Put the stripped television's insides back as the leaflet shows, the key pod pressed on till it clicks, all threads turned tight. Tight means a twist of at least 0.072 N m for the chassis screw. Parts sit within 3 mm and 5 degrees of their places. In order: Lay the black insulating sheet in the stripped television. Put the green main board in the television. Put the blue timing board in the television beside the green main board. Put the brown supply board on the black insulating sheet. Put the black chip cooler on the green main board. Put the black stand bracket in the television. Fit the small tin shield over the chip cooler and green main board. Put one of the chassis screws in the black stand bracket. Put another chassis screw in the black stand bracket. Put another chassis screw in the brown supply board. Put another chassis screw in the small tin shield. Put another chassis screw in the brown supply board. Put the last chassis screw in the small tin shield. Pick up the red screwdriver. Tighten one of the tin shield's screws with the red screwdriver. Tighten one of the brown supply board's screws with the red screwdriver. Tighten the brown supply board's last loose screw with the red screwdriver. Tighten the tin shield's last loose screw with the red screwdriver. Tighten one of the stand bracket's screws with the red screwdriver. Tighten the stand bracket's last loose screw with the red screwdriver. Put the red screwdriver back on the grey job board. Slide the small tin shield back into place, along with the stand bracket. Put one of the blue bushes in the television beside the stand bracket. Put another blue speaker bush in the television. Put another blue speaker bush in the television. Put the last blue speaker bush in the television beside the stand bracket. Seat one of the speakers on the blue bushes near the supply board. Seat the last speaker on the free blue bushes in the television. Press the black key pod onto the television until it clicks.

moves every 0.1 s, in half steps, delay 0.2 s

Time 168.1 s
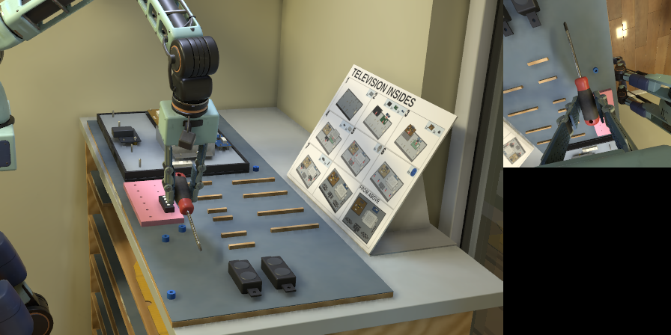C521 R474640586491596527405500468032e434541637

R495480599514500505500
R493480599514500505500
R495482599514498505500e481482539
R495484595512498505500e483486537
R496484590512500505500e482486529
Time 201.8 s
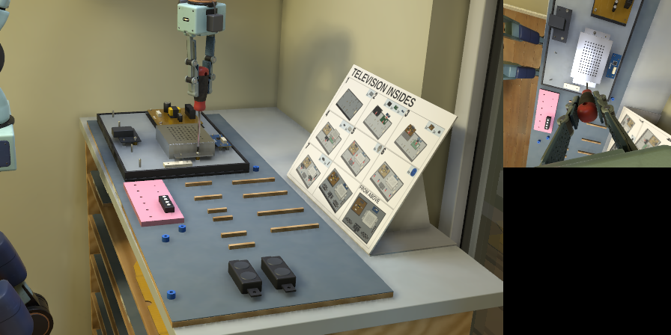C521 R477613669500600500580500560030e395512658

R498502500498616500500e494504527
R498502502500618500500
R498502502500616500500
R500502502500614500500
R500502502500614500500e496510530
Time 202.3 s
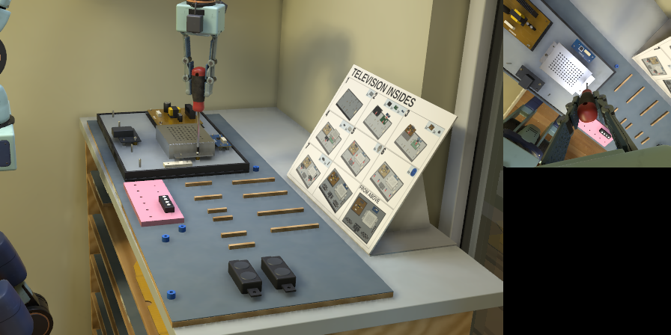C521 R476613669501600500589500455030e394513664

R500502502500614500500
R500502502500616500500
R500502502500616500500
R500502502500616500500e497516538
R500502502498616500500
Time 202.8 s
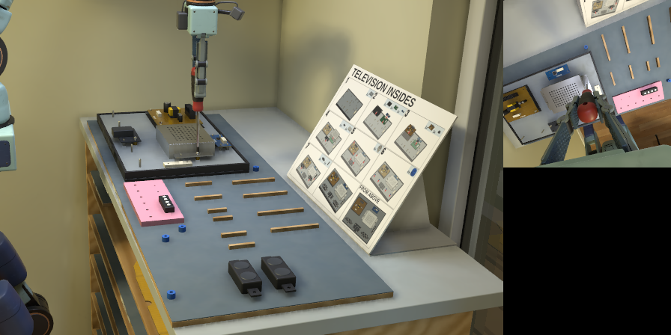C521 R476613669500600500501500400030e393516671

R500502504498616500500
R502502502498618500500
R502502500500614500500e499526546
R502502500500614500500
R500502502498616500500
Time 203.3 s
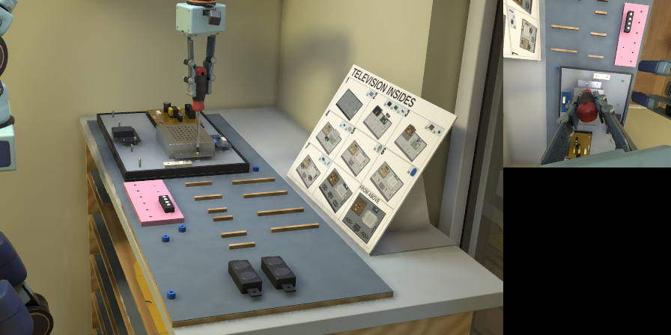C521 R476613669500600501411500454030e393522682

R500502502498614500500
R500502500498616500500e503540548
R502502500498616500500
R502502500498616500500
R500502500498606500500
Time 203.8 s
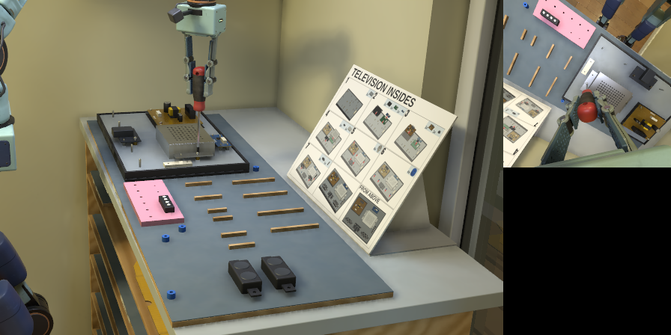C521 R477613669500600501420500560030e393531694

R500502500500566500500
R500502500500524500500
hold
hold
hold
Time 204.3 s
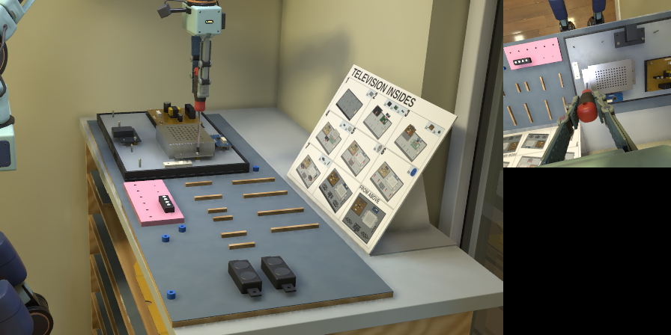C521 R477613669500600500460500591030e394536699

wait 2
R500494500500488500500
R500488500500474500500e498492494
R500490498500456500500
R500496498500438500500
R500498500500418500500
R498498500500400500500
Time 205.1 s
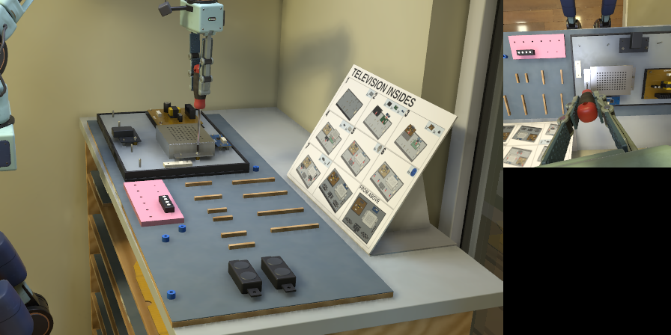C521 R477612669500600500433500574030e393533696

R498498500500394500500e493468464
R498500502502396500500
R500500502502394500500
R500498500500394500500
R498498498500394500500e497476464
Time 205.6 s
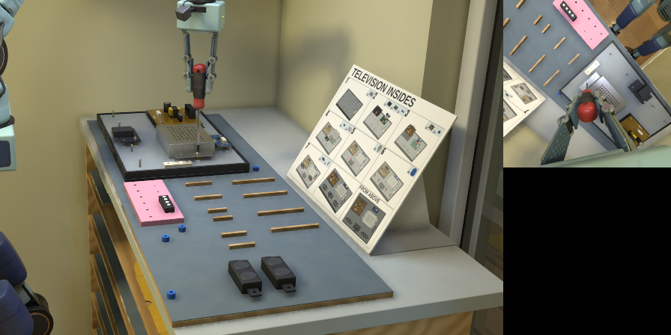C521 R476612670500600500400500495030e392523685

R498500500500396500500
R498500500500394500500
R500500498500394500500
R500500498502396500500e504486468
R500500500502394500500
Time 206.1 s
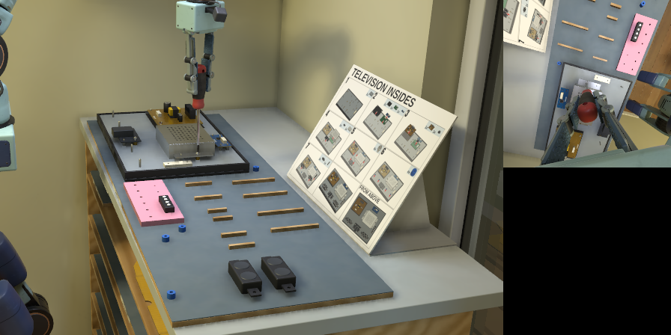C521 R476611669500600500451500413030e392517675

R500500500500394500500
R500500498500394500500
R500498498500394500500
R500498500500396500500e505494480
R500500500500394500500
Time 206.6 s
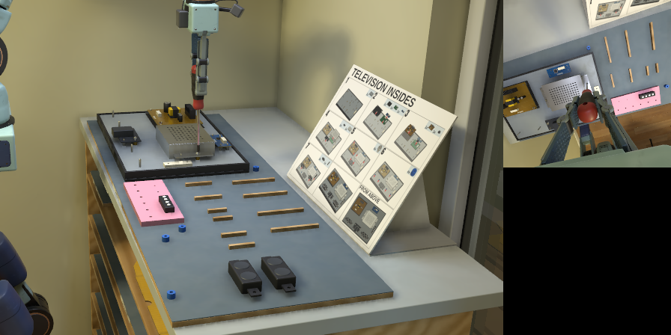C521 R476612669500600500548500412030e393514666

R502500500500394500500
R502500498500394500500
R502500500500394500500
R502500502500394500500e505498488
R500498500502402500500
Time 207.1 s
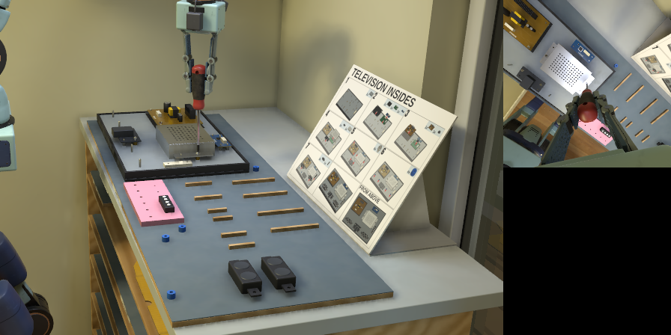C521 R477612669500600500600500494030e394513660

R500500500502440500500
R500500498500480500500
hold
R500498502500500500500
R500500500
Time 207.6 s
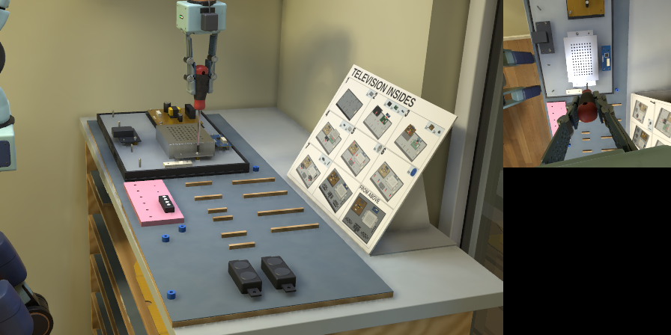C521 R477612669500600500587500549030e394512658

R500504500
R500508500
R500508500
R500506500500508500500
R500504500500548500500
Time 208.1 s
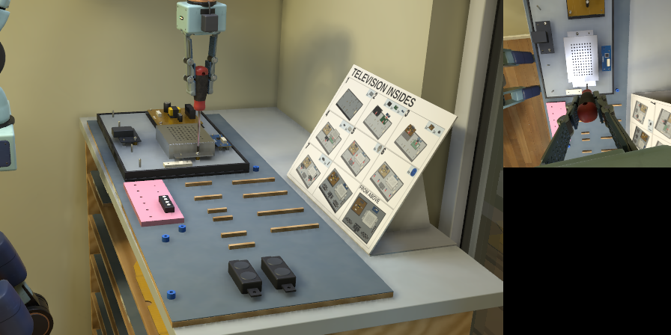C521 R477613669500600500587500549030e395512659

R498504500500590500500
R498504500500610500500e496506524
R498504502500616500500
R498504502498616500500
R500504502498614500500
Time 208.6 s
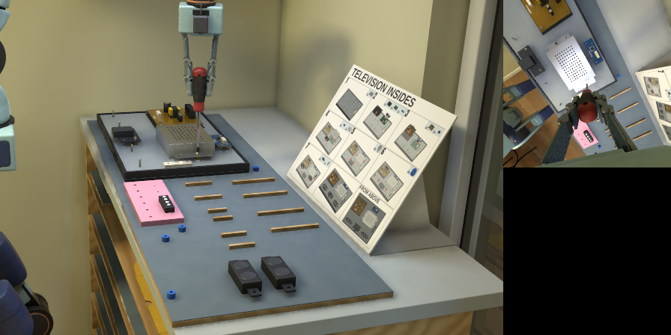C521 R477613668500600501599500483030e394513663

R500504500500618500500
R500504502500618500500e496510534
R500504502500618500500
R500504502498616500500
R500504502498616500500e495516538
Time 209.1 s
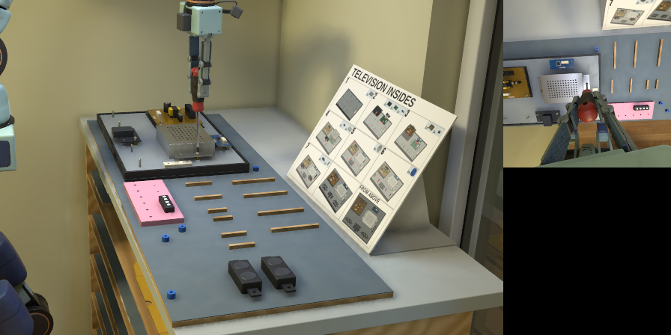C521 R476613669500600500531500405030e393516670

R500504502500616500500
R500504502498616500500
R500504502498614500500e497526546
R500504502498618500500
R500504502498618500500
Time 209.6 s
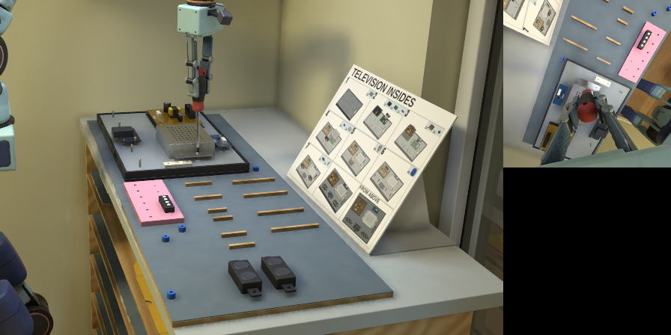C521 R476613669500600500430500428030e392520680

R502504500498616500500
R502504500498616500500e504538550
R502504500498616500500
R500504500498616500500
R500504500498618500500e505544546
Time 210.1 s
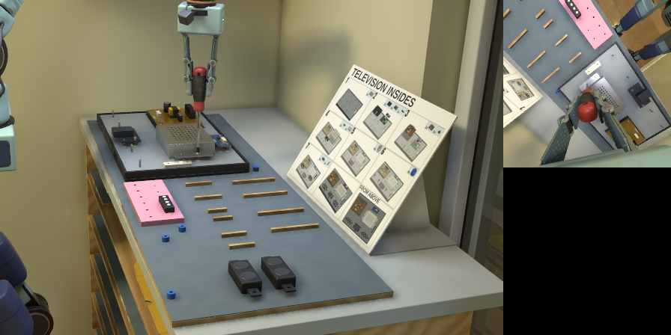C521 R477613669500600501404500530030e393529692

R500504500498608500500
R500504502498568500500
R500504500498524500500
R500504500
hold
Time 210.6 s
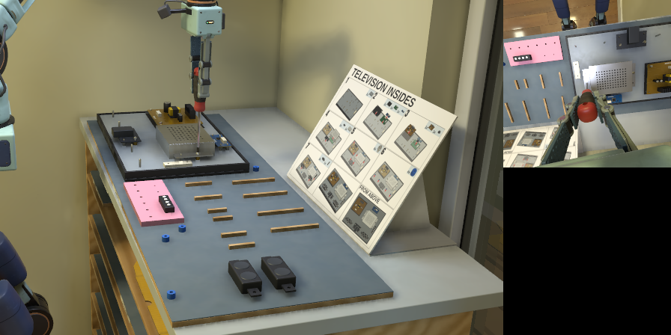C521 R477613669500600500459500591030e394536699

R500502500500498500500
R500496500500488500500
R500488500500476500500
R500488500500458500500
R500496500500438500500
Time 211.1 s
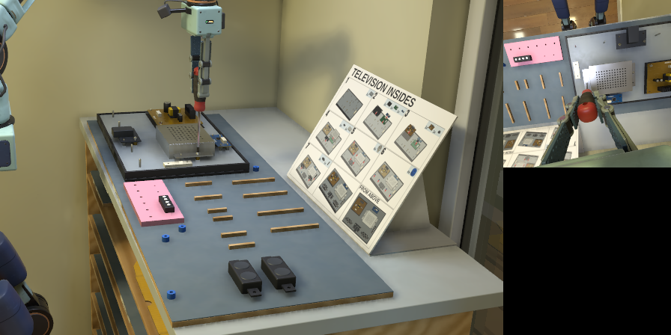C521 R477612669500600500451500587030e394535698

R500500500500418500500e496476476
R500500500500402500500
R498498500500396500500
R498498500500394500500
R498500500500394500500e495472464
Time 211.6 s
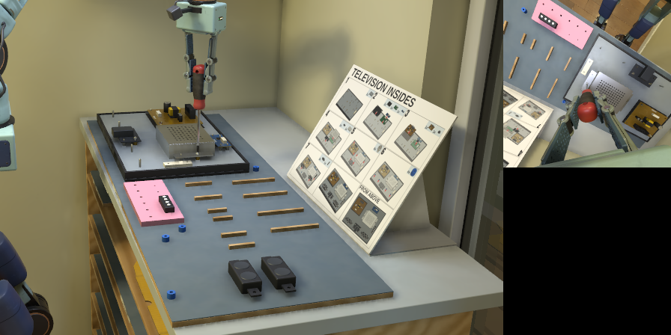C521 R477612669500600500403500525030e393527690

R500500500500394500500
R498500500502396500500
R498498500502396500500
R498498500500392500500e500480466
R500500500500394500500
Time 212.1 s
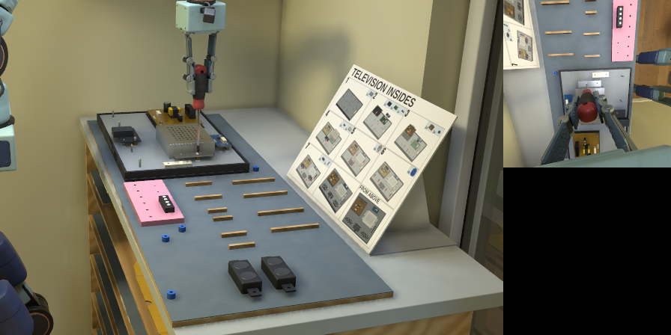C521 R476612669500600500427500431030e392519679

R500502500500396500500
R500500498500394500500
R500498498502396500500e502490472
R500498500502396500500
R500500500500394500500
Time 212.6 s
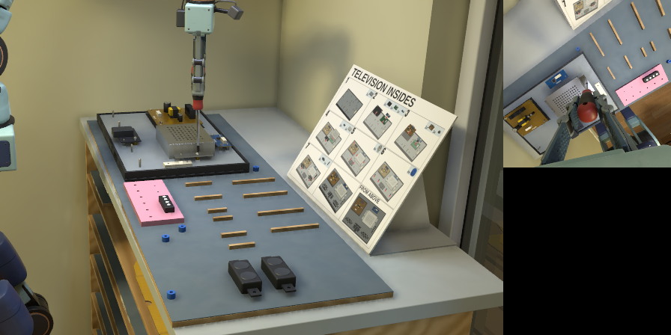C521 R476612669501600500520500402030e392515670

R502500498500396500500
R502500498500396500500
R500500500500394500500
R500498500500394500500e503496484
R502500500500394500500
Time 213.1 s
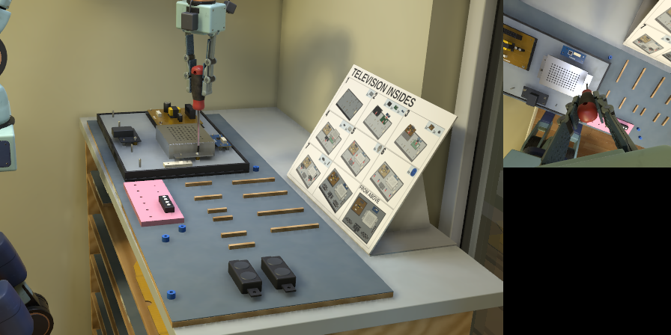C521 R476612669500600500593500464030e393513662

R502500502500394500500
R502500500500400500500
R500498500502438500500
R500498500502478500500
R500500500
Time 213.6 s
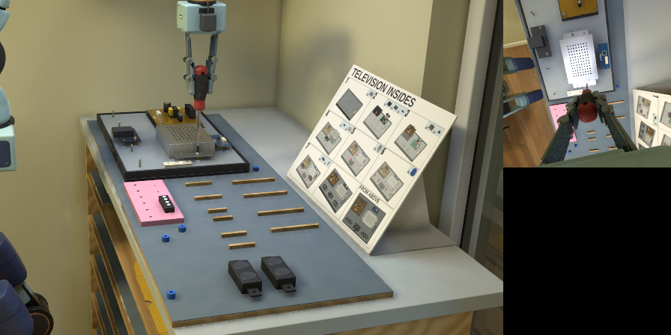C521 R477612669500600500588500548030e395512658

hold
hold
hold
R498504498
R498508498
R500508500
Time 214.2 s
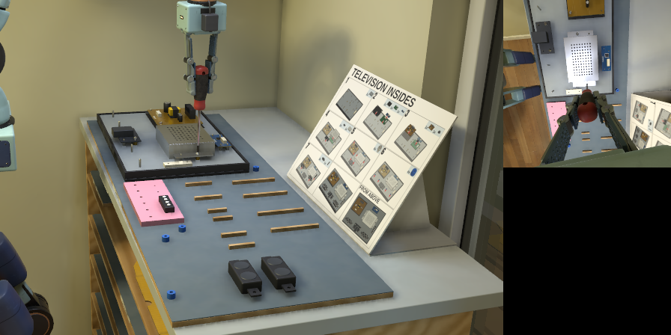C521 R477612669500600501587499549030e395512658

R500506500498506500500
R500504500498544500500
R500504498500584500500e497504520
R498504498500604500500
R498504500498606500500
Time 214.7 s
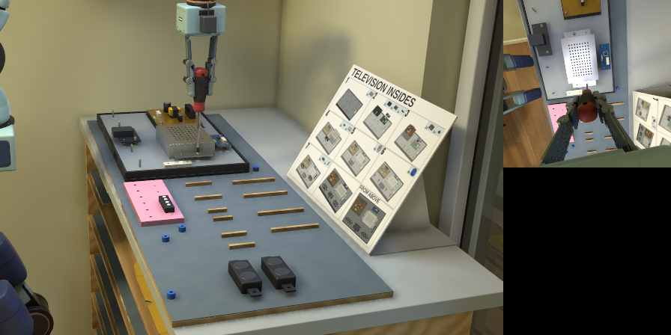C521 R477613668500600501598500519030e394513660

R498504502498606500500
R500504500498606500500
R500504500500608500500e498510530
R500504500500600500500
R500504502498562500500
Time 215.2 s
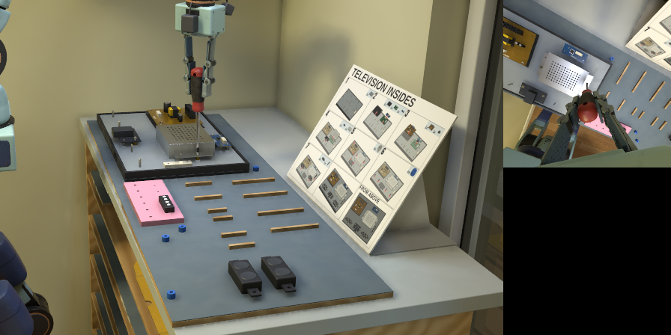C521 R476613669500600500575500434030e393514666

hold
hold
hold
R500504500500528500500
R500504502500556500500
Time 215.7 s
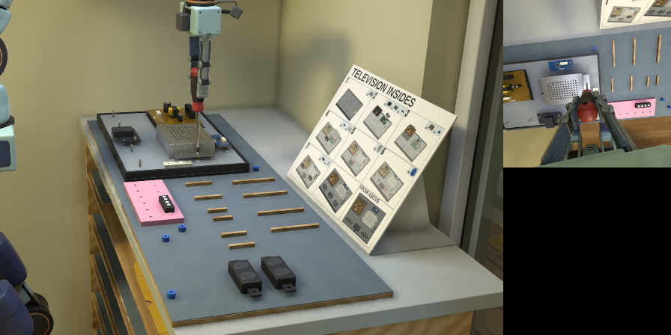C521 R476613669500600500546500411030e393515668

R500504502498566500500
R500504502498566500500
R500504500500568500500e498510526
R500502500500562500500
R500502502500538500500
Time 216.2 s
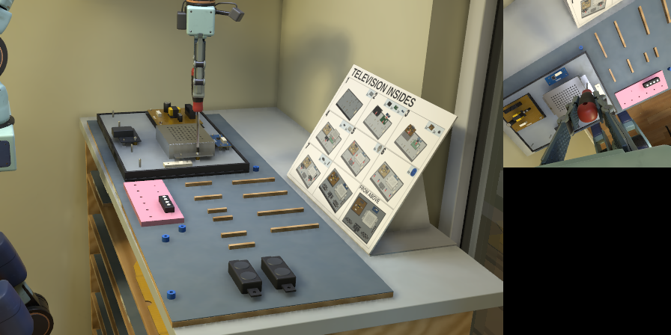C521 R476613669500600500497500400030e392517673

R500502500498514500500
R500502500
R500502500500500500500
R500502500500504500500
R500502500500528500500
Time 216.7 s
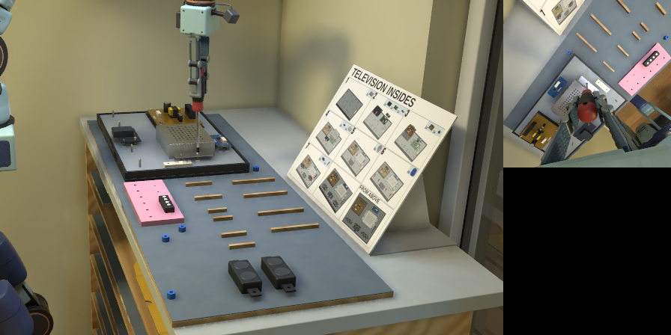C521 R476613669500600500473500404030e392517675

R500502500500552500500
R500502500500564500500
R500502502498566500500
R502502502498566500500e500518532
R502502500498562500500
